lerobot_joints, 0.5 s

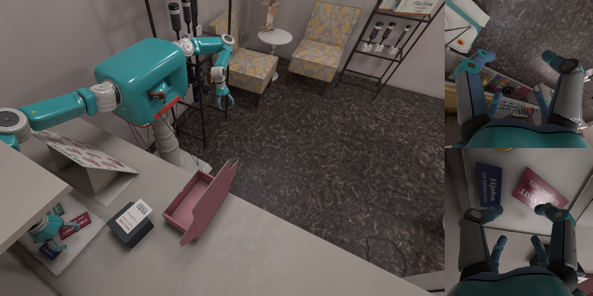R joints 90 115 -115 77 114 -72 -87, 264 -733 920, -1 1 -100, 52 85 1, 70, tips 0 -42 123, 42 0 124, 0 42 123, -41 0 123. L joints 35 77 -51 144 54 -82 -15, 319 301 824, 26 0 -97, -1 100 0, 96, tips 0 54 123, 55 0 123, 0 -55 123, -55 0 123. Torso joints 399. Base. Camera 853 -612 1696, -32 53 -79, 85 53 1
{"right_j1.pos": 89.9, "right_j2.pos": 115.2, "right_j3.pos": -114.9, "right_j4.pos": 76.9, "right_j5.pos": 114.2, "right_j6.pos": -71.7, "right_j7.pos": -87.3, "right_grip.pos": 55, "right_thumb_x.pos": 0.0, "right_thumb_y.pos": -41.6, "right_thumb_z.pos": 123.1, "right_index_x.pos": 41.6, "right_index_y.pos": 0.0, "right_index_z.pos": 123.6, "right_middle_x.pos": 0.0, "right_middle_y.pos": 41.6, "right_middle_z.pos": 123.3, "right_ring_x.pos": -41.4, "right_ring_y.pos": 0.0, "right_ring_z.pos": 123.1, "left_j1.pos": 34.9, "left_j2.pos": 76.7, "left_j3.pos": -51.1, "left_j4.pos": 144.1, "left_j5.pos": 54.3, "left_j6.pos": -81.9, "left_j7.pos": -14.6, "left_grip.pos": 76, "left_thumb_x.pos": 0.0, "left_thumb_y.pos": 54.5, "left_thumb_z.pos": 123.1, "left_index_x.pos": 55.1, "left_index_y.pos": 0.0, "left_index_z.pos": 122.8, "left_middle_x.pos": 0.0, "left_middle_y.pos": -54.9, "left_middle_z.pos": 123.1, "left_ring_x.pos": -54.6, "left_ring_y.pos": 0.0, "left_ring_z.pos": 122.9, "t1.pos": 399.3, "forward.pos": 0.0, "left.pos": 0.0, "turn_left.pos": 0.0}

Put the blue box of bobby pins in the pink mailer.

{"right_j1.pos": 83.8, "right_j2.pos": 111.2, "right_j3.pos": -120.8, "right_j4.pos": 62.6, "right_j5.pos": 125.6, "right_j6.pos": -67.9, "right_j7.pos": -92.6, "right_grip.pos": 55, "right_thumb_x.pos": 0.0, "right_thumb_y.pos": -41.7, "right_thumb_z.pos": 123.1, "right_index_x.pos": 41.8, "right_index_y.pos": 0.0, "right_index_z.pos": 123.6, "right_middle_x.pos": 0.0, "right_middle_y.pos": 41.7, "right_middle_z.pos": 123.3, "right_ring_x.pos": -41.5, "right_ring_y.pos": 0.0, "right_ring_z.pos": 123.0, "left_j1.pos": 34.9, "left_j2.pos": 76.6, "left_j3.pos": -51.1, "left_j4.pos": 144.1, "left_j5.pos": 54.2, "left_j6.pos": -82.0, "left_j7.pos": -14.6, "left_grip.pos": 76, "left_thumb_x.pos": 0.0, "left_thumb_y.pos": 53.9, "left_thumb_z.pos": 123.4, "left_index_x.pos": 55.7, "left_index_y.pos": 0.0, "left_index_z.pos": 122.8, "left_middle_x.pos": 0.0, "left_middle_y.pos": -54.5, "left_middle_z.pos": 123.1, "left_ring_x.pos": -54.5, "left_ring_y.pos": 0.0, "left_ring_z.pos": 122.5, "t1.pos": 399.3, "forward.pos": 0.1, "left.pos": 0.0, "turn_left.pos": 0.0}
